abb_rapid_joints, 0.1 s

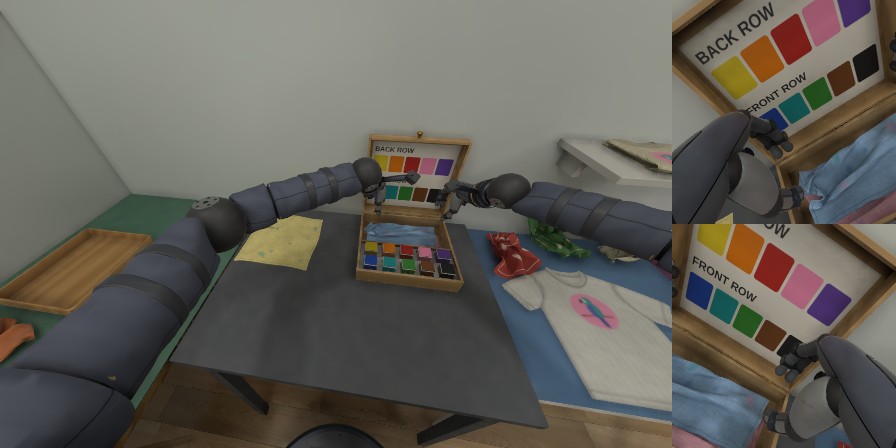R joints 95 51 -105 86 -119 37 -123, 697 -266 946, 21 15 -97, 98 0 21, 39, tips 15 20 124, 24 74 125, 7 74 125, -10 40 66, -21 39 60. L joints 83 5 -84 63 48 -59 63, 705 -77 947, 12 -17 -98, -98 10 -14, 40, tips 15 -19 125, 24 -74 126, 6 -74 126, -10 -40 66, -21 -39 60. Torso joints 652. Base. Head 5 42. Camera 133 7 1371, 74 7 -67, 9 -100 0
T_ROB_R: MoveAbsJ [95.2,50.8,-105.3,86.4,-119.4,36.9,-123.4], vmax, fine, tool0;
T_ROB_R: g_MoveTo 39.2;
T_ROB_R: Set_thumb [14.9,19.8,124.4];
T_ROB_R: Set_index [23.9,74.1,125.4];
T_ROB_R: Set_middle [6.8,73.9,125.5];
T_ROB_R: Set_ring [-9.9,40.2,65.9];
T_ROB_R: Set_little [-21.2,39.0,59.6];
T_ROB_L: MoveAbsJ [83.0,4.9,-84.1,63.0,47.5,-58.6,63.4], vmax, fine, tool0;
T_ROB_L: g_MoveTo 39.8;
T_ROB_L: Set_thumb [14.6,-19.3,124.7];
T_ROB_L: Set_index [24.1,-73.9,125.5];
T_ROB_L: Set_middle [6.3,-74.3,125.6];
T_ROB_L: Set_ring [-9.9,-39.7,65.8];
T_ROB_L: Set_little [-21.0,-38.8,59.5];
Set_torso [652.4];
Set_base [0.0,0.0,0.0];
Set_head [5.0,41.9];

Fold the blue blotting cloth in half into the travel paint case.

T_ROB_R: MoveAbsJ [95.2,50.8,-105.3,86.5,-119.5,37.0,-123.4], vmax, fine, tool0;
T_ROB_R: g_MoveTo 39.1;
T_ROB_R: Set_thumb [15.1,20.2,124.5];
T_ROB_R: Set_index [23.9,73.4,125.4];
T_ROB_R: Set_middle [6.7,74.0,125.4];
T_ROB_R: Set_ring [-9.9,40.2,66.1];
T_ROB_R: Set_little [-21.0,38.9,59.6];
T_ROB_L: MoveAbsJ [83.0,5.0,-84.0,63.2,47.5,-58.7,63.4], vmax, fine, tool0;
T_ROB_L: g_MoveTo 40.1;
T_ROB_L: Set_thumb [14.7,-19.0,124.7];
T_ROB_L: Set_index [24.1,-73.6,125.5];
T_ROB_L: Set_middle [6.3,-73.9,125.6];
T_ROB_L: Set_ring [-10.0,-39.9,65.8];
T_ROB_L: Set_little [-20.7,-38.7,59.6];
Set_base [0.1,0.0,0.0];
Set_head [5.1,41.9];
